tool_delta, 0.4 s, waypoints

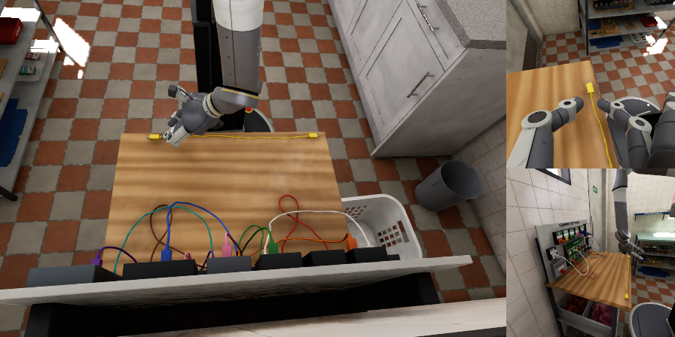R -158 695 488, -67 73 10, 17 2 99, 24, tips 0 -24 175, 30 125 157, 0 22 178, -30 124 157. Camera 1565, 10 88 47, 99 -11 0

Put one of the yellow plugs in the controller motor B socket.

R508500554500500500501t500500500i500501499m500500500r500500500
